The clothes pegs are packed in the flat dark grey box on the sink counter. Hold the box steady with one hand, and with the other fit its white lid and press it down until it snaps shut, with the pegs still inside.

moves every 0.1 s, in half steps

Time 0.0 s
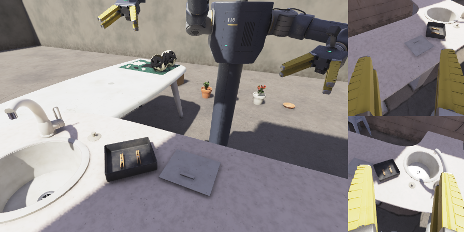C531 R443513449481549415402496520110e515447450 L600547388423541452443489582110e725530451

hold
R504512491502498501500
R514530475504496501500
R524554458507494500500
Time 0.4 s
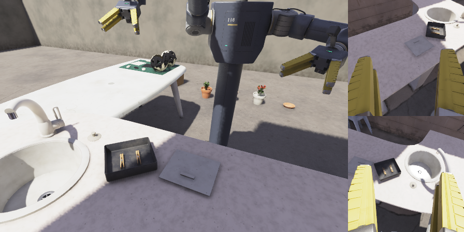C531 R445517445482550415402496518110e516449448 L600547388423541452443489582110e725530451

R532572444510494500460
R537582438511492498460e544572451
R538584436511490498460e548578453
R538584436513490500460
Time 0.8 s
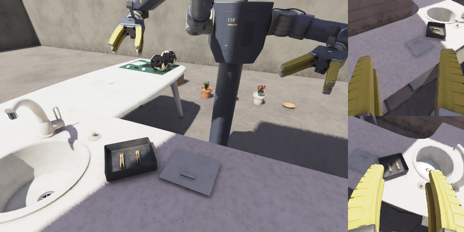C531 R452535432488557419401495511073e524464439 L600547388423541452443489582110e725530451

R537586438513490500460
R537586438512490501469
R536586439514490501500
R537586438514488501500e555584476
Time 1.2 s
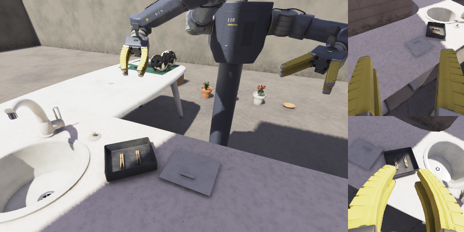C531 R459551420493564423400494504038e535480432 L600547388423541452443489582110e725530451

R537588438514488501500e552586481
R534590441516488499500e548584486
R534588441517488500500
R533588442517486500500
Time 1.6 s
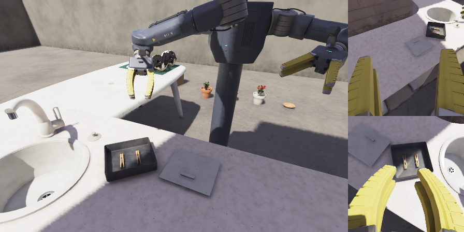C531 R468573405501574433400494493038e545498429 L600547388423541452443489582110e725530451

R532590444519484502500
R531592446522484501500
R530594447522482501500
R525588456522482501500e509572502
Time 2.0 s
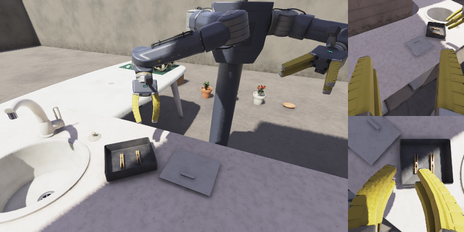C531 R474593394509583446402496479038e550513428 L600547388423541452443489582110e725530451

R519578464523482500500
R514562475520484500500
R508548483516486502500
R503528492510492503500
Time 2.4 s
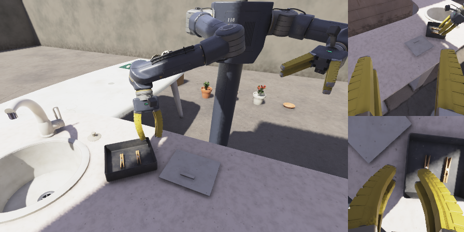C531 R477605389514590459405500468038e549524429 L600547388423541452443489582110e725530451

R501510498504498501500
hold
hold
R500504497
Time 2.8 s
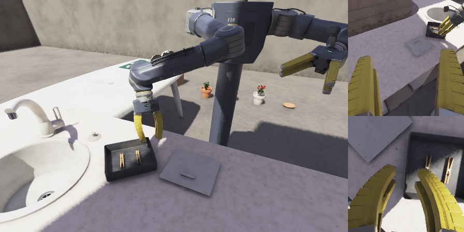C531 R477606389514591460405500468038e549525429 L600547388423541452443489582110e725530451

R503522490
R505540484
R506546482
R505538484
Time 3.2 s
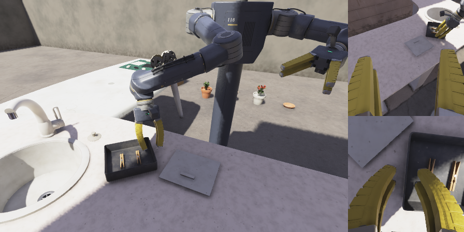C531 R478614386514591460405500467038e548530429 L600547388423541452443489582110e725530451

R504528485
R503518490
R501508496
hold
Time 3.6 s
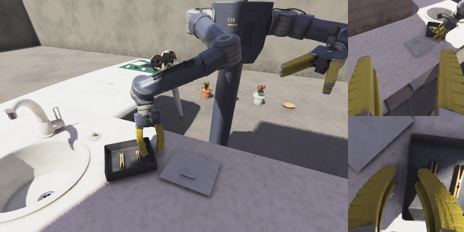C531 R478617384514591460405500468038e548533429 L600547388423541452443489582110e725530451

hold
R500500500500498500461
hold
R500500500500500500500
hold
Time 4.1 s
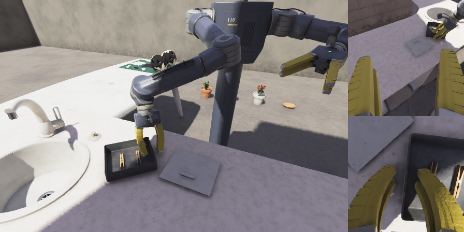C531 R478617384514591460406500467035e548533429 L600547388423541452443489582110e725530451

hold
hold
hold
hold
